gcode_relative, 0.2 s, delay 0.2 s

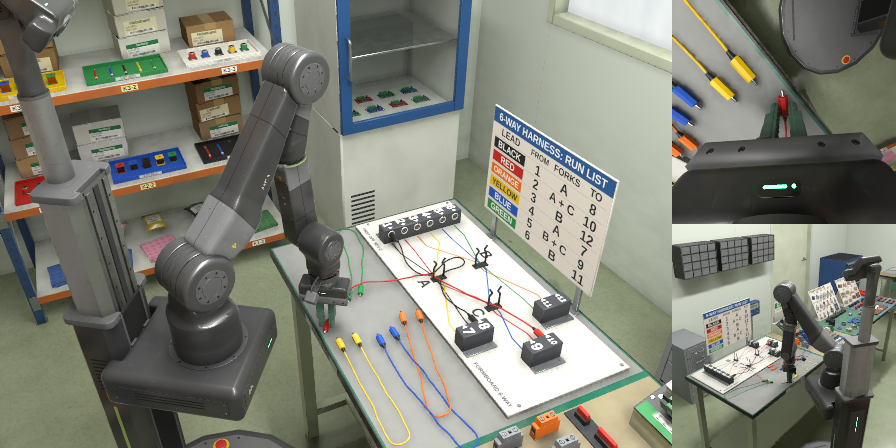R 269 187 20, 0 0 -100, -100 0 0, 13. Base. Camera 559 -887 1054, -19 80 -56, 98 21 -4

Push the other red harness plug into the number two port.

G91 G1 X0.0 Y0.0 Z0.0 A0.0 B0.0 C0.0 S27.9
